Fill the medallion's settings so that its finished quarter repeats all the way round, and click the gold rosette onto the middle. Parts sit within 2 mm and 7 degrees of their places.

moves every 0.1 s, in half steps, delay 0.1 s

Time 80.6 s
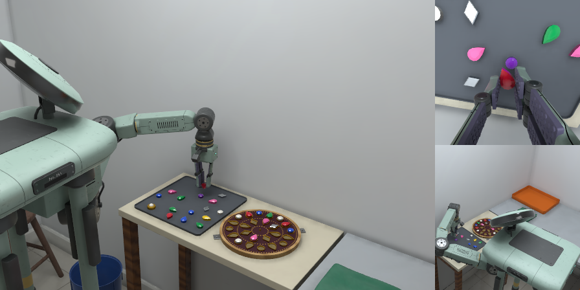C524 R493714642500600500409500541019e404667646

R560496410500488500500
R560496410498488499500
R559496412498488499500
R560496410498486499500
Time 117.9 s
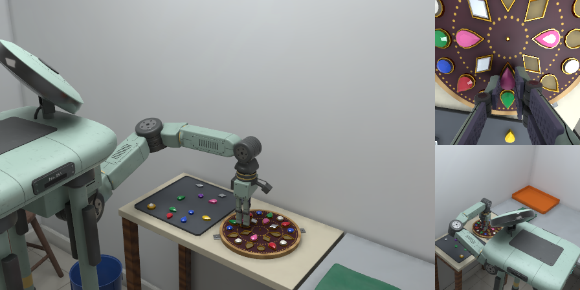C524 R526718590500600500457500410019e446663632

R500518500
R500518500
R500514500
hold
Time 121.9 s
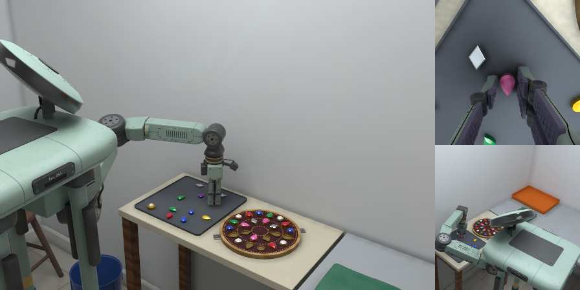C524 R500724632500600500509500400027e411665645

hold
hold
hold
hold
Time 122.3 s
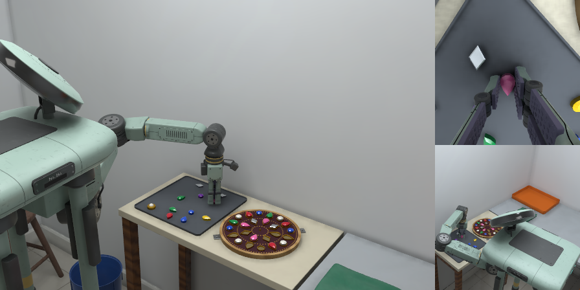C524 R500724632500600500509500400020e411665645

R500490500
R500470500
R511460488500504500500
R532462468500510500500
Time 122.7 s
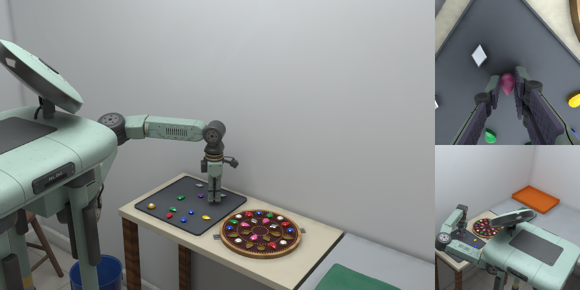C524 R500721632500600500509500400019e411664644

R552472444499516502500
R568478428500520500500
R574486422500522500500
R575490420500522500500
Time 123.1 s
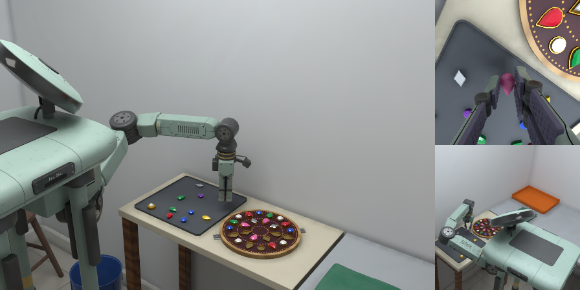C524 R510715622500600500498500400019e423661641

R576492419500522500500
R578492418499524497500
R577496420499524497500
R576498419501522498500
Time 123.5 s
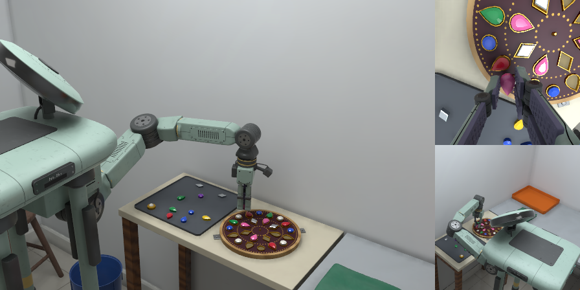C524 R526713605499600500481500402019e442660634

R576500419501522498500
R575502420501522498500
R568510428498522499500
R557516440498518499500
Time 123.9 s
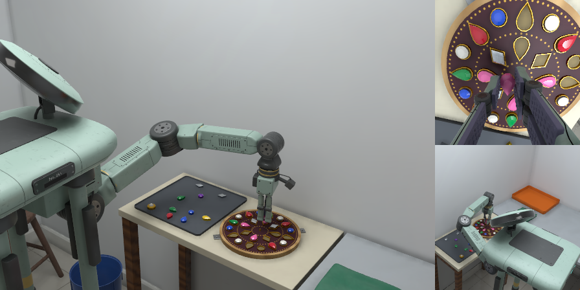C524 R544713585499600500463500407019e460661621

R538522462501512498500
R518524485
R504518497
R500510500498500499500
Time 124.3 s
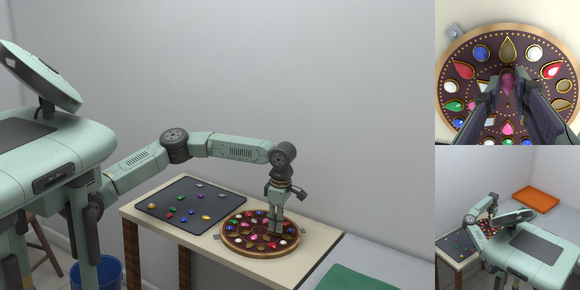C524 R551717578500600501457500410019e469664613

hold
hold
hold
R499508502
R499516502
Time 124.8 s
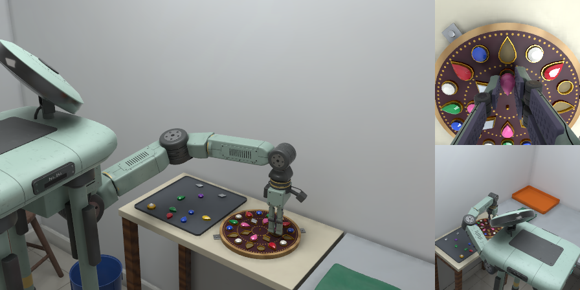C524 R551718578500600500457500410019e468665614

R500518500
R500512500
R500506500
hold
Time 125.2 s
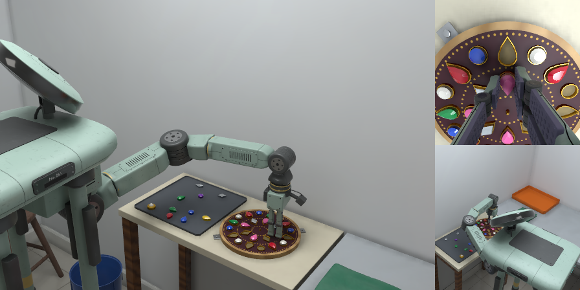C524 R551721578500600500457500410019e468667614

hold
hold
R500500500500500500510
R500500500500500500507
hold
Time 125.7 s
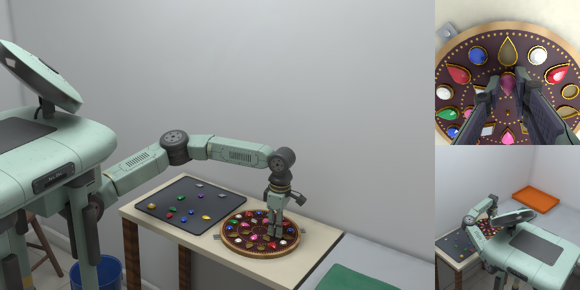C524 R551721578500600500457500410020e468667614

hold
R500490500
R500472500
R489462515500496500500
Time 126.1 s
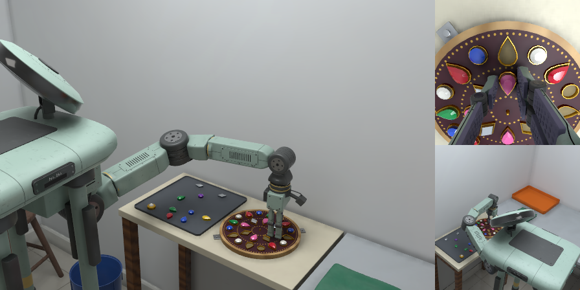C524 R551721579500600500457500410027e468666614

R472466542500492500500
R454478570500488500500
R442486587500486500500
R438492594500484500500e429498561
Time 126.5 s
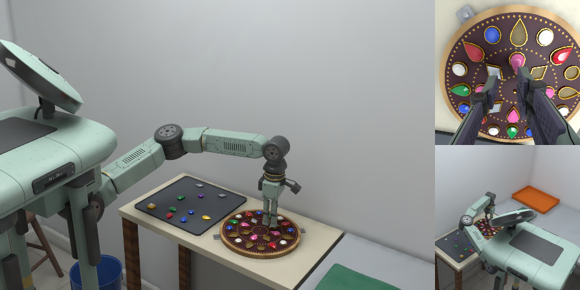C524 R547714584500600500460500408027e462663619

R434496596499482502500
R435498594499484502500
R436498593499484502500
R434500596502484501500
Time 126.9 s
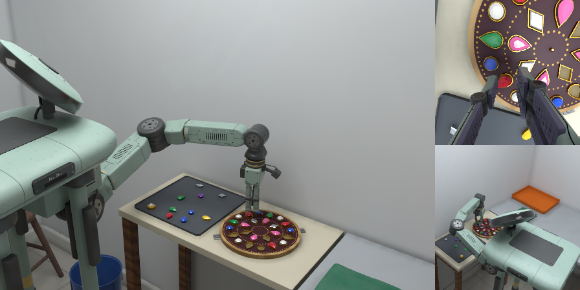C524 R534713604501600500472500404027e446662632

R434502596502484501500
R437504595499484502500
R437508595499484502500
R441512588500484500500
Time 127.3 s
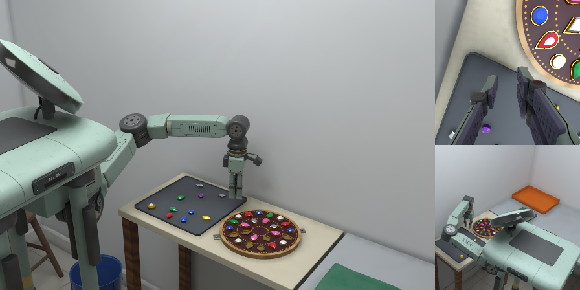C524 R520713624501600500483500401027e429662640

R450516573502486501500
R466520548
R486524520500496500500
R497520505
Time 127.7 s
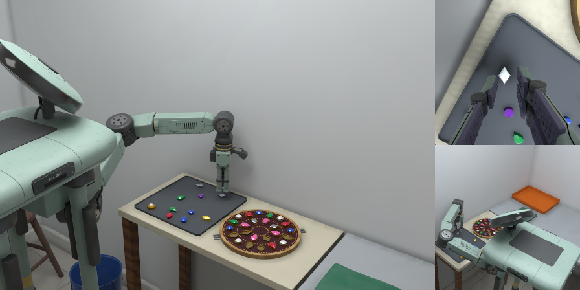C524 R508716642500600500494500400027e418664643

hold
hold
hold
R501512498
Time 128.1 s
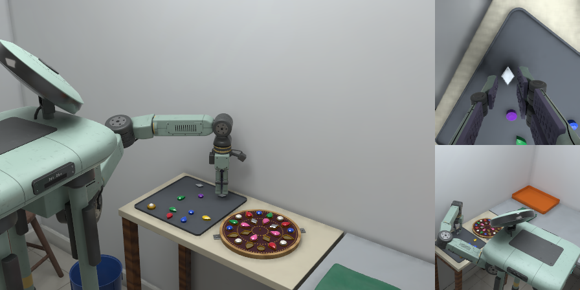C524 R508719643501600500495500400027e417665644

R502526497500502500500
R501528498
R502520501
hold
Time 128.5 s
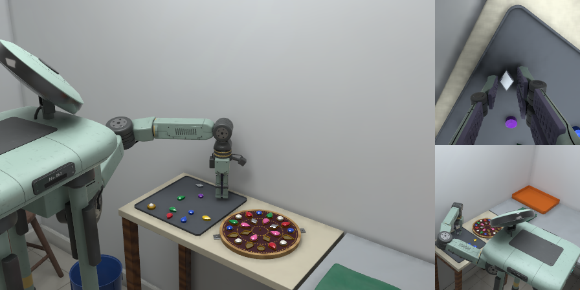C524 R508723642501600500494500400027e417667644

R500502500
hold
hold
R500500500500500500488
hold
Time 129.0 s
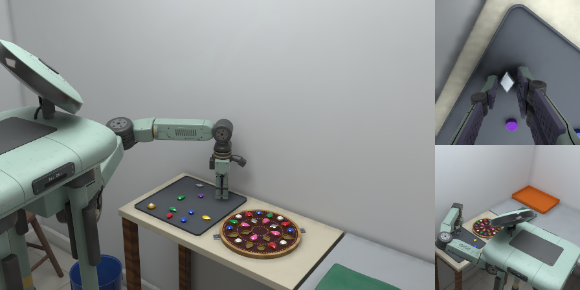C524 R508724642501600500494500400026e417668644

hold
hold
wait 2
R500498500
R500480500
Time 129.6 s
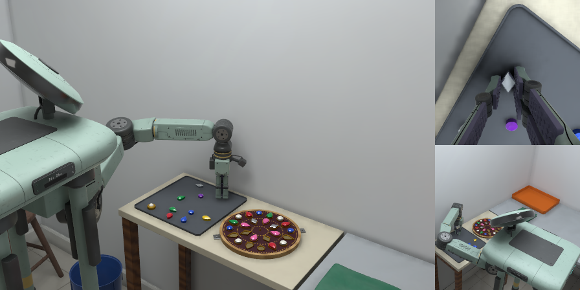C524 R508724642501600500494500400018e417668644

R502464497
R508460474500494500500
R515468449499490502500
R523474426501486503500
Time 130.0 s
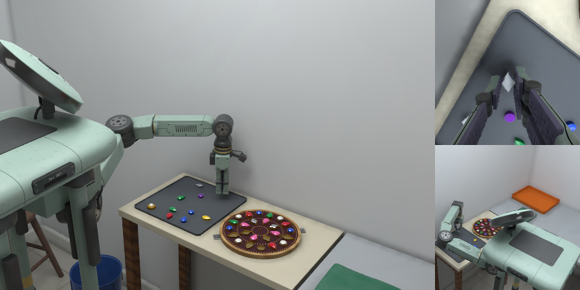C524 R508718641501600500495500400018e418665643

R526482413500484500500
R528486406500484500500
R528490406500484500500
R530492407500482500500
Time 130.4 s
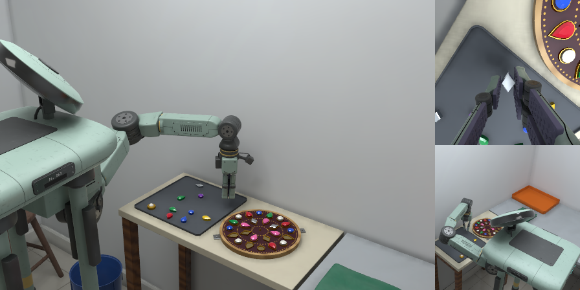C524 R513714626500600500505500400018e425660640

R529494408498482499500
R528496406498484499500
R528498406498484499500
R529502408500484500500e557500472
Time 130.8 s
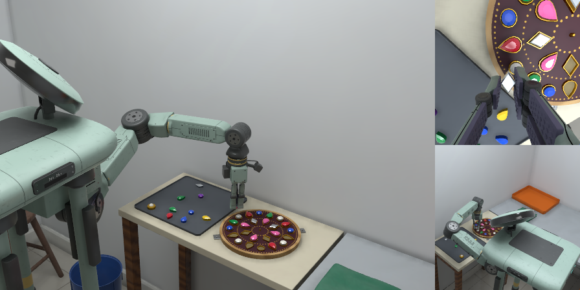C524 R519712606500600500517500402018e435657635

R527506412500484500500e561524477
R524512421498486499500e555530480
R517518441498488499500
R511522467
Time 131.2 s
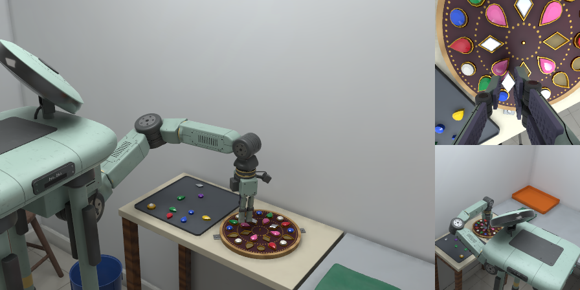C524 R525713587500600500529500404018e447659630

R504522489
R500514500500500500500
hold
hold
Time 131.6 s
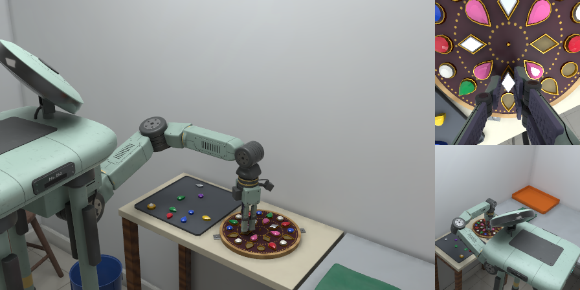C524 R527718581500600500533500406018e450661629

R500510500500498500500
R498518499
R498518499
R500512500
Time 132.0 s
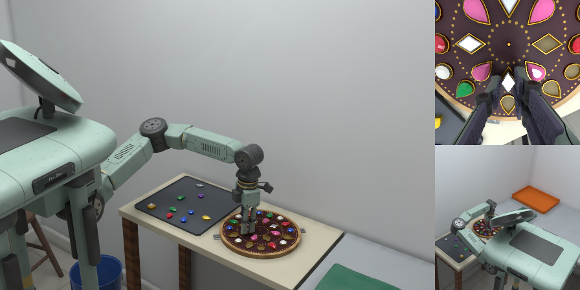C524 R527720580500600500534500406018e450662629

hold
R500504500
hold
R500500500
R500500500500500500510
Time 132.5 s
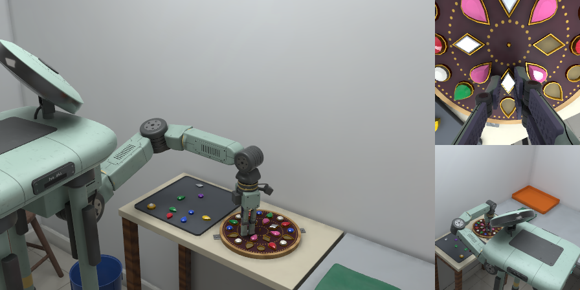C524 R527721580500600500534500406018e450662629

R500500500500500500507
hold
hold
R500498500
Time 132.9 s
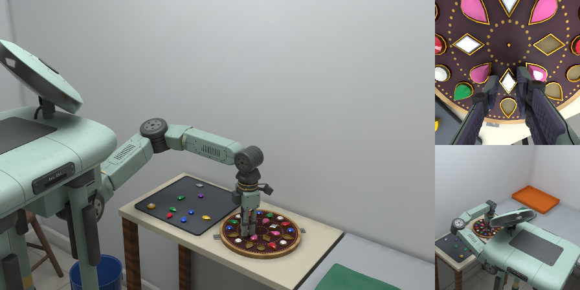C524 R527721580500600500534500406025e450662629

R500480500
R496464503
R477464517
R455472532500498500500
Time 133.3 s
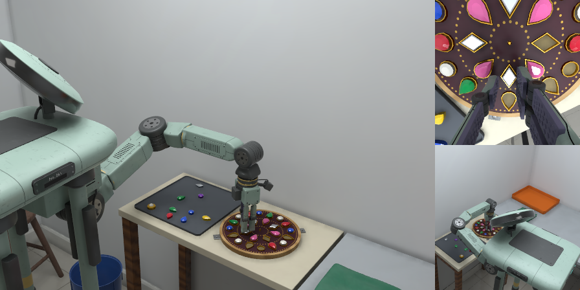C524 R526716581500600500534500406025e450661629

R434482548
R423490555499498502500
R418496560499498502500
R419498558
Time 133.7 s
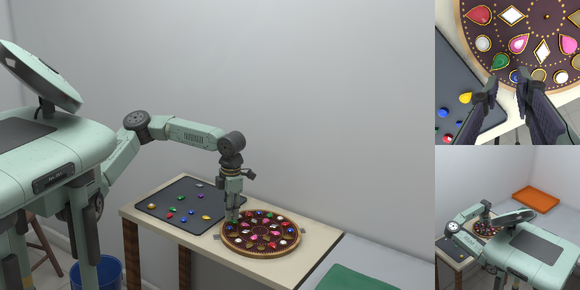C524 R514713590501600500535500406025e436658636

R417500559500498500500
R418502557e406514525
R418504560501496503500
R422508557
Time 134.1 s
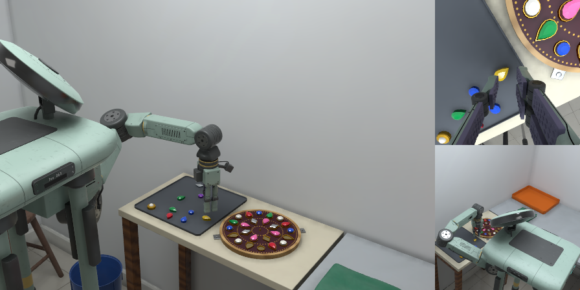C524 R494713603501600500536500407025e415659642

R431514549
R447520537
R472522521
R492522507
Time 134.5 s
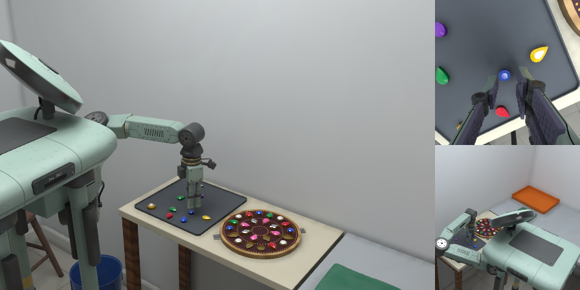C524 R482715612500600500537500407025e398663644

R500514500
hold
hold
hold
R501514498
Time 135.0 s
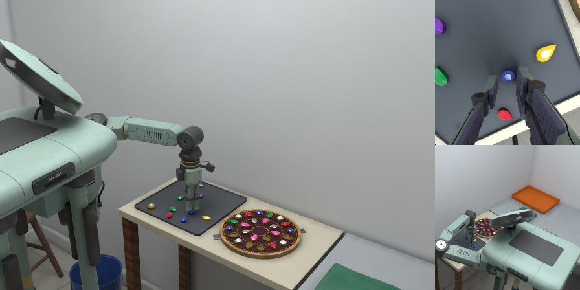C524 R480719613500600500537500407025e396664645

R501526498
R501526498
R500518500
R500510500
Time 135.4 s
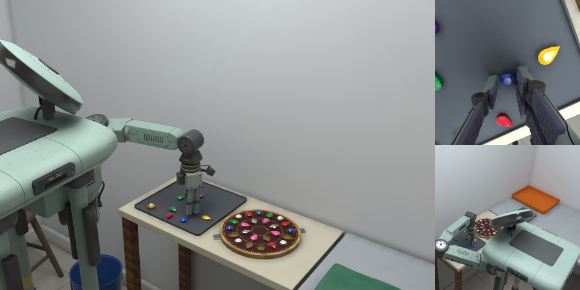C524 R481723613500600500537500407025e397666645

hold
hold
hold
R500500500500498500490
hold
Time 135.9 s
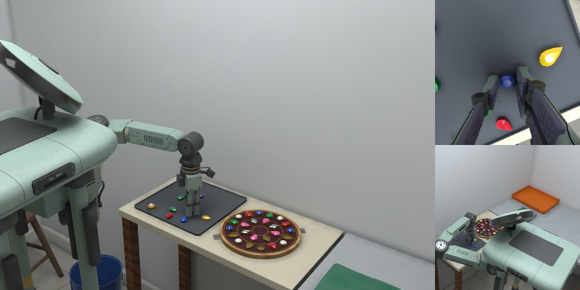C524 R481724613500600500537500407025e397666645

hold
hold
hold
hold
R500490500
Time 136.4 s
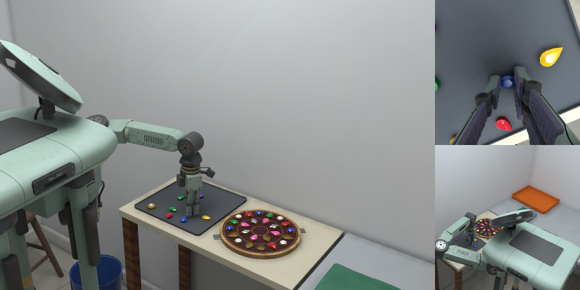C524 R481724613500600500538500408018e397666645

R500470500
R510460490
R530464471500498500500
R552474453500496500500
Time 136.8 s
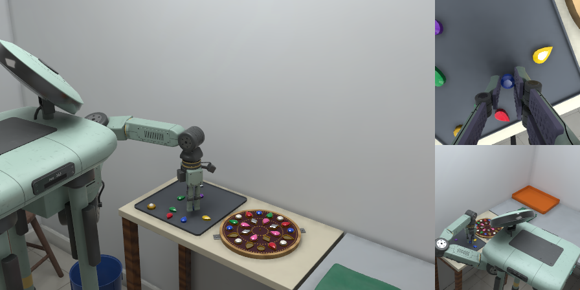C524 R482718611500600500538500408018e397664645

R567480439500494500500
R570486432500492500500e596484485
R573490431498492499500
R573492431499492497500
